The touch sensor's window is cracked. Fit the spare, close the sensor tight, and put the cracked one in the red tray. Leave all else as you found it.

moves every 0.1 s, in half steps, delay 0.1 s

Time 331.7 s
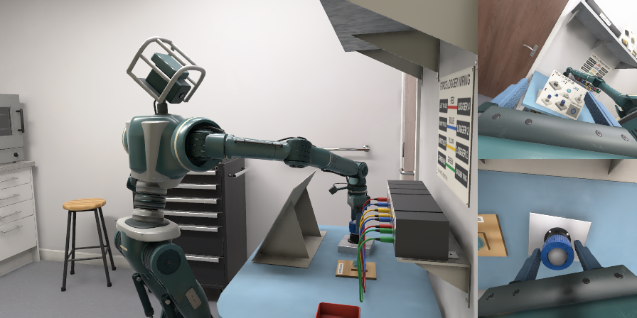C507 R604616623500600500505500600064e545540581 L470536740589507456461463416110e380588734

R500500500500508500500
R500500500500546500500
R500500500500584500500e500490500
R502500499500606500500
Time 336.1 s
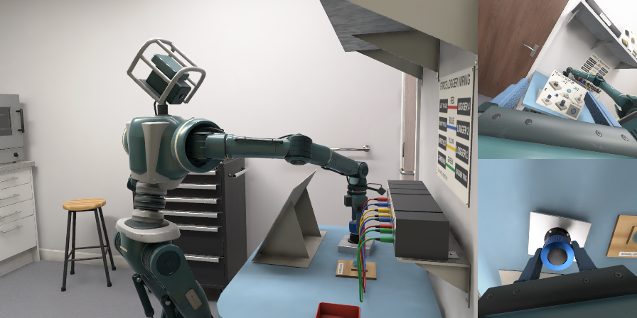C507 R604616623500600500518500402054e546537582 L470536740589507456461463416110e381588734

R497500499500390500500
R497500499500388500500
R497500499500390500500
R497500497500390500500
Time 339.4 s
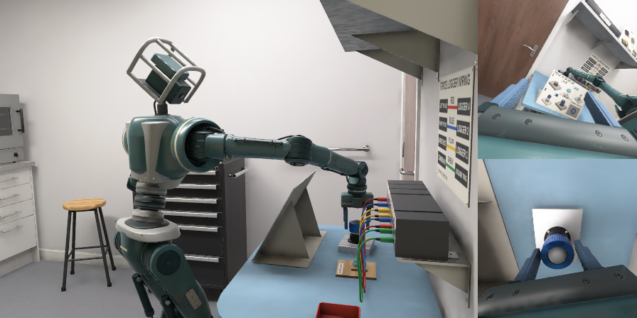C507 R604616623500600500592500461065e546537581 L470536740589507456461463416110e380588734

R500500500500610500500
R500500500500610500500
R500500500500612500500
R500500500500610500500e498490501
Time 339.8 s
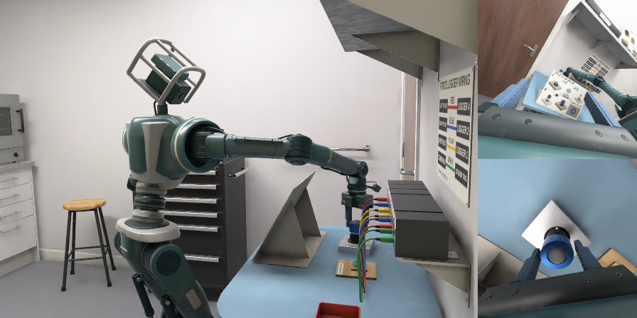C507 R604616622500600500526500403065e546537581 L470536740589507456461463416110e381588734

R500500500500610500500
R500500500500610500500
R500500500500610500500
R500500500500610500500
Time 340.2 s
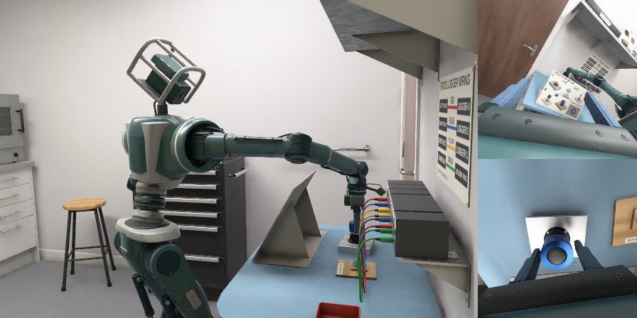C507 R604616622500600500448500414065e546536582 L470536740589507456461463416110e381588734

R500500500500610500500
R500500500500612500500
R500500500500610500500
R500500500500610500500e499490503
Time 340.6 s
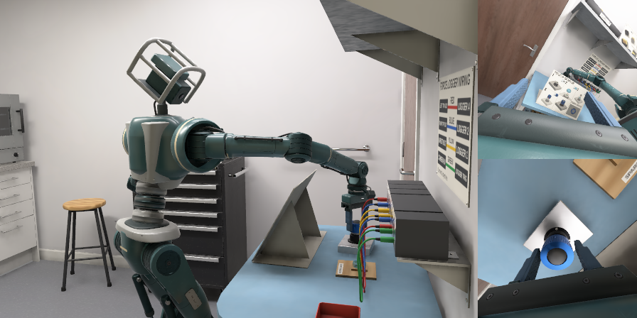C507 R604616622500600500405500468065e546535582 L470536740589507456461463416110e381588734

R500500500500586500500
R500500500500544500500
hold
hold
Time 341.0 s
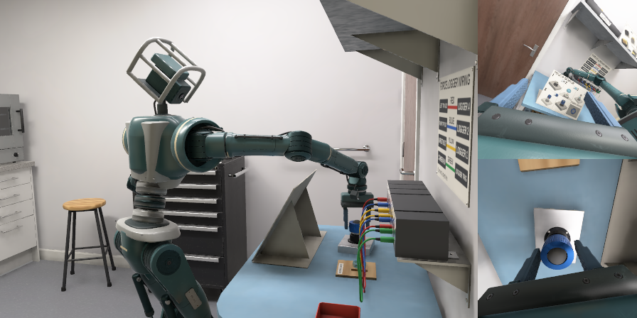C507 R604616622500600500401500517065e546534583 L470536740589507456461463416110e380588734

R500500500500500500460
R500500500500500500460
R500500500500500500460
R500500500500498500460
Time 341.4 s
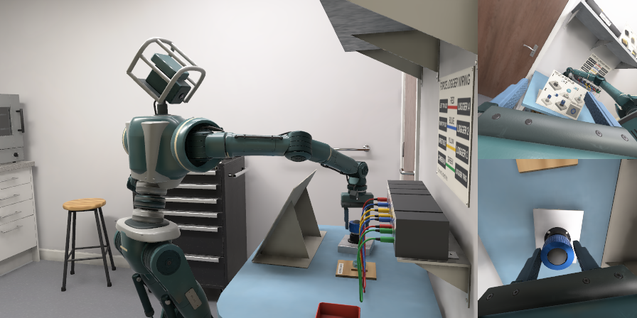C507 R604616622500600500402500517054e546534583 L470536740589507456461463416110e380588734

R500500500500498500490
R500500500500500500490
R500500500500476500490
R500500500500434500500
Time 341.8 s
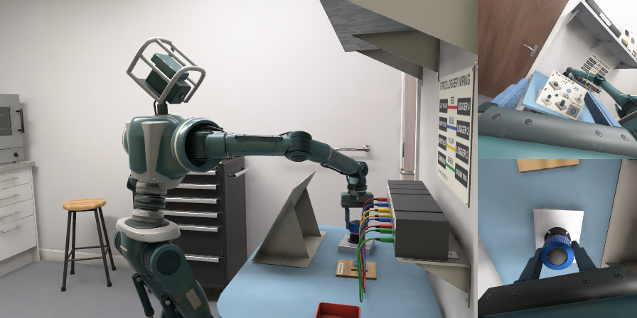C507 R604616622500600500401500511053e546535583 L470536740589507456461463416110e380588734

R500500500500402500500
R498500501500392500500
R498500501500390500500
R498500501500388500500
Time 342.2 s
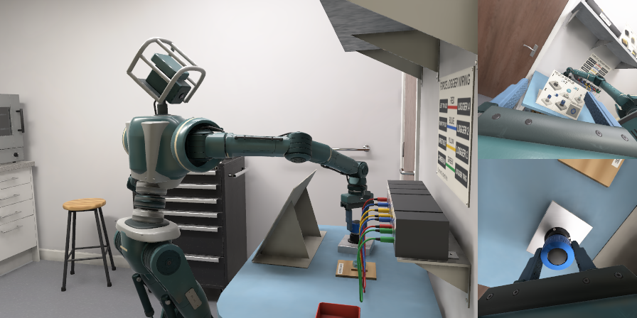C507 R604616622500600500414500449053e546536582 L470536740589507456461463416110e380588734

R498500501500390500500
R497500499500388500500
R497500499499390498500
R497500499499390498500e501496497
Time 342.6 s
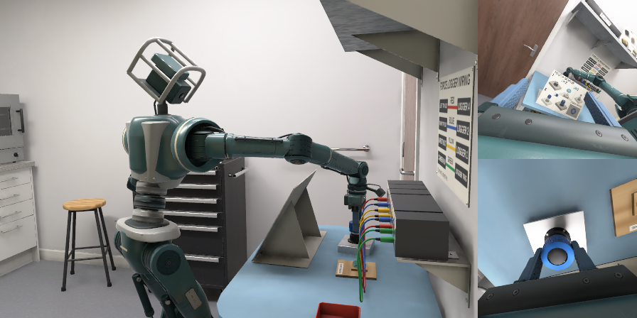C507 R604616623500600500478500402053e546537581 L470536740589507456461463416110e380588734

R497500499500390500500
R497500499498390501500
R497498499498390501500
R497498499498390501500
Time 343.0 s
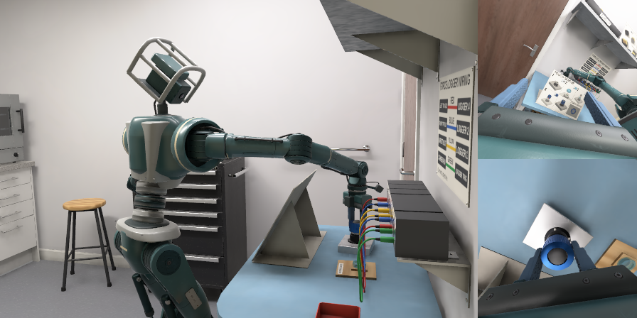C507 R604616623500600500555500416053e546537581 L470536740589507456461463416110e380588734

R497496497499390498500
R497496497499388498500
R497494497497390499500
R499492498497390499500
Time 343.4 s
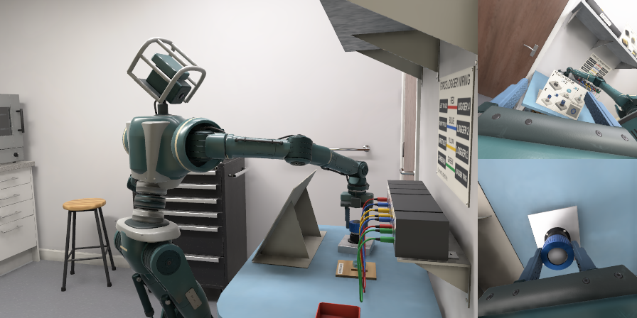C507 R604615623500600501598500482053e545538581 L470536740589507456461463416110e380588734

R499492498499390498500
R499492498500390500500
R499492498500392500500e499494498
R499492498499390498500e501492497
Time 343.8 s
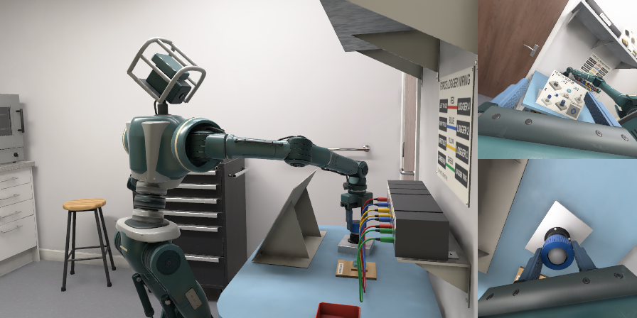C507 R604615623500600500581500558053e545538581 L470536740589507456461463416110e380588734

R499492498499392498500
R499492498500390500500
R500492500500414500500
R500500500500456500500
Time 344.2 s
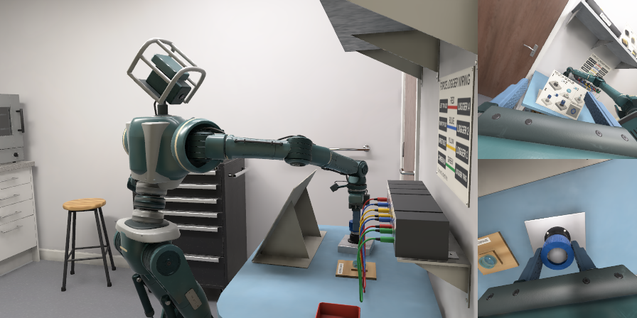C507 R604614623500600500516500599053e545538580 L470536740589507456461463416110e381588734

hold
hold
hold
R501486502
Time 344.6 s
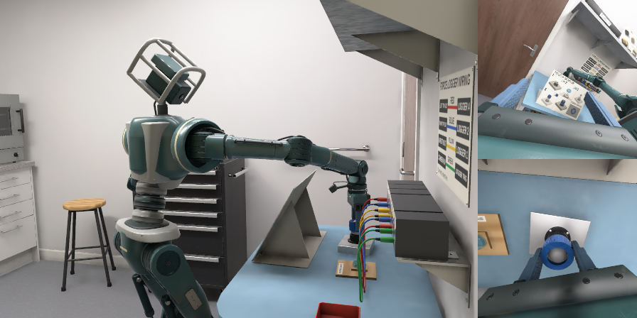C507 R604615623500600500506500600053e545538580 L470536740589507456461463416110e381588734

R501472502
R500460500
R499456498
R500460500
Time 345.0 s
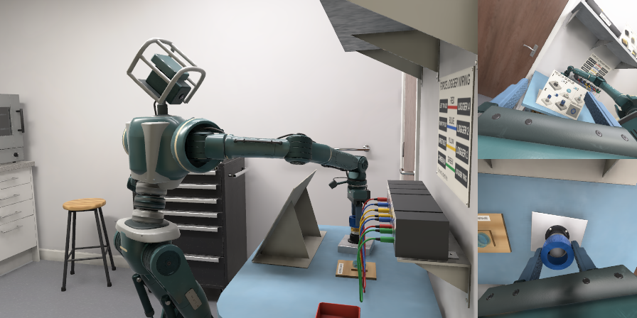C507 R604608623500600500506500600053e545535578 L470536740589507456461463416110e381588734

R500470500
R500484500
hold
hold
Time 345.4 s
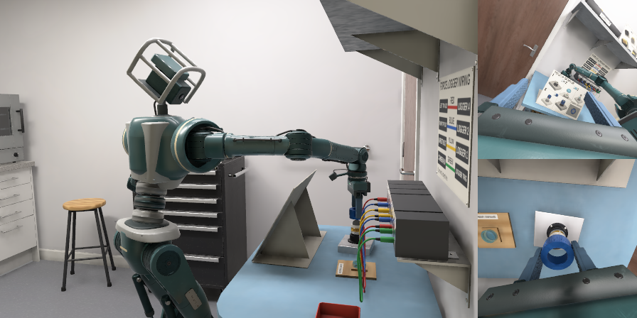C507 R604603623500600500506500600053e545534578 L470536740589507456461463416110e381588734

R490492487500516500500
R478484474500530500500
R470482458500536500500
R462486451500538500500
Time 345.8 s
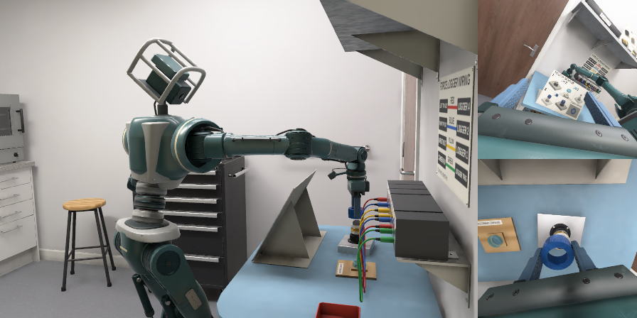C507 R601601619500600500520500598053e543532570 L470536740589507456461463416110e381588734

R460490445501538502500
R457494444501538502500
R457500444501538502500e469492437
R457502444500538500500
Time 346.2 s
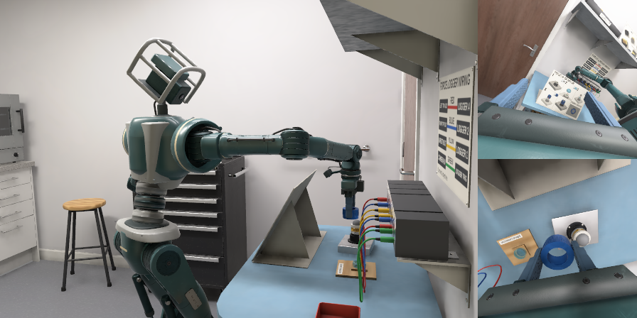C507 R592599608500600500546500589053e537530555 L470536740589507456461463416110e381588734

R457502444500538500500
R457504444500538500500
R459506443501538502500
R460508445499538503500
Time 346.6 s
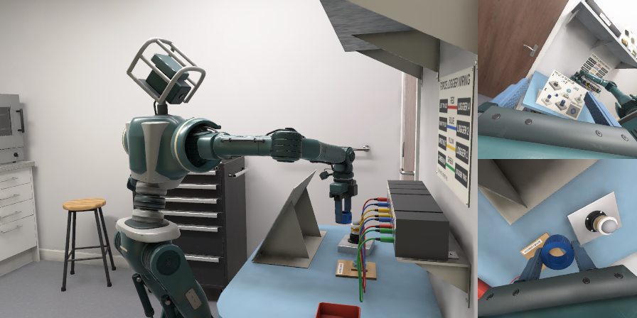C507 R582600594501600501571499570053e529531542 L470536740589507456461463416110e381588734

R457512444498538501500
R458514446500536500500
R457516444500538500500
R460518445500538500500
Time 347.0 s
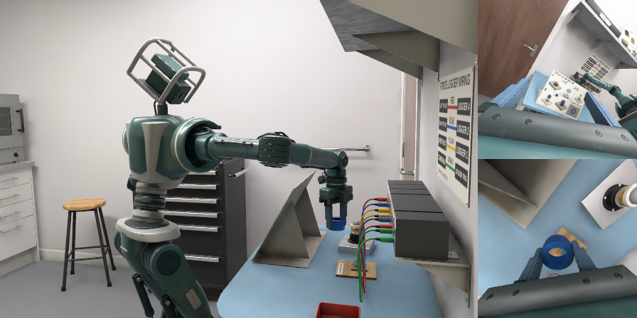C507 R575603584500600500586499551053e519533532 L470536740589507456461463416110e381588734

R460520445501538502500
R461522447501538502500
R461528449498538501500
R462532451498536501500e452512474
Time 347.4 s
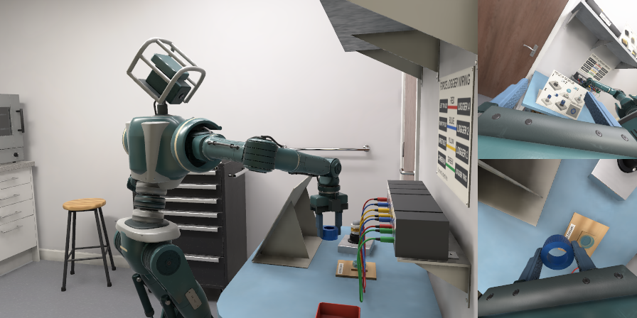C507 R565608571500600500598500521053e509535525 L470536740589507456461463416110e381588734

R465538452500538500500e455510475
R467540457500538500500
R470548460500538500500
R475554467500536500500
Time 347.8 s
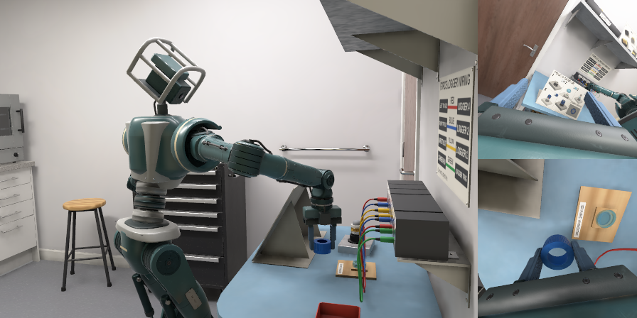C507 R559616563500600500600500497053e501536521 L470536740589507456461463416110e380588734

R483558475500536500500
R489558483500536500500
R495546493500522500500
R497534497
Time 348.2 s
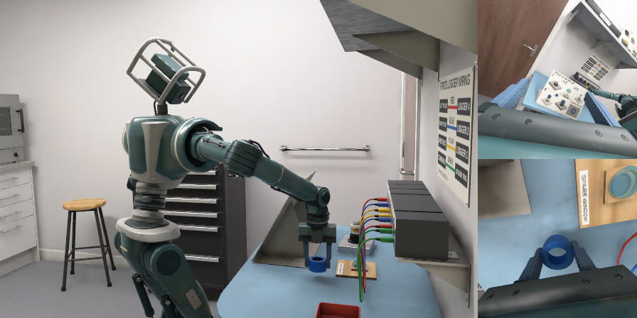C507 R555628558500600500596500471053e502535521 L470536740589507456461463416110e380588734

R500524500499500498500
R500520500
hold
R500506500500500500515
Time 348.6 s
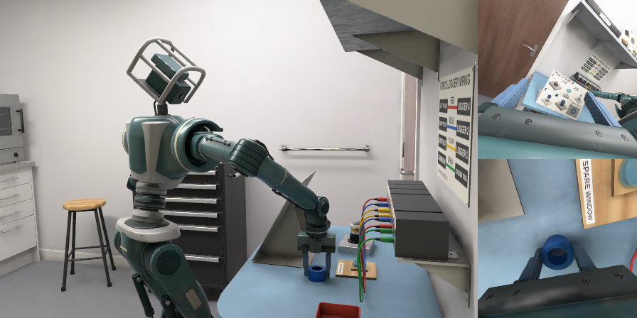C507 R555632558500600500595500470054e505535522 L470536740589507456461463416110e381588734

hold
hold
hold
hold
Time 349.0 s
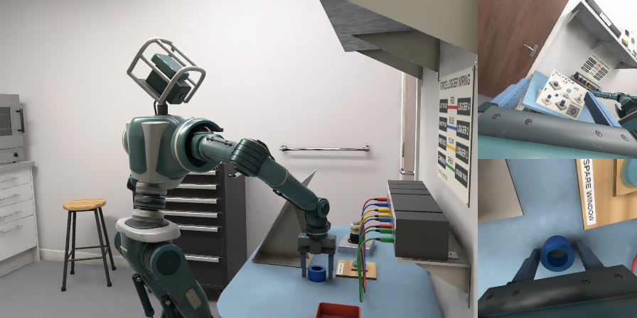C507 R555633558500600500595500470069e505535523 L470536740589507456461463416110e380588734

hold
R500480500
R502460504502502499491
R510442513505508496500
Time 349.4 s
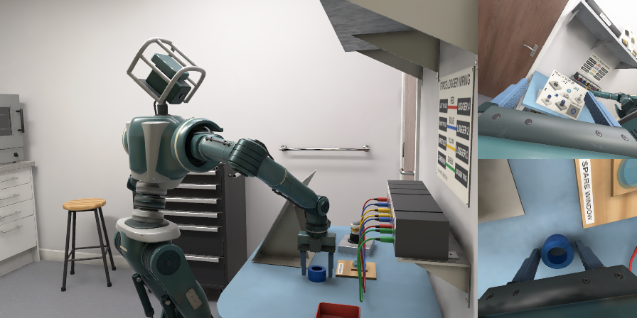C507 R555629558500600500595500470069e502535521 L470536740589507456461463416110e381588734

R520436528506514493500
R539434553508518492500
R554440573508520492500e536504518
R563448584510520492500e553504528
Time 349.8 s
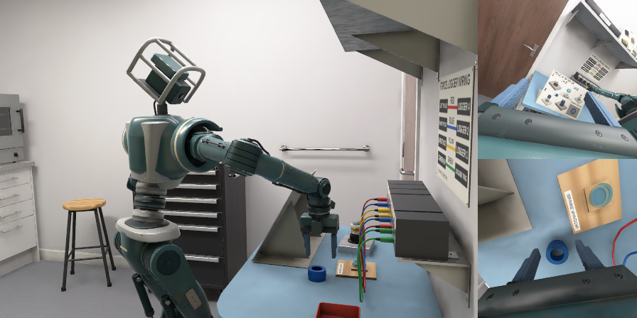C507 R564614571507600505590496456059e504535522 L470536740589507456461463416110e380588734

R565454588510520492500e560498536
R566458590510518492500
R566462592510518492500
R567466593510518494500
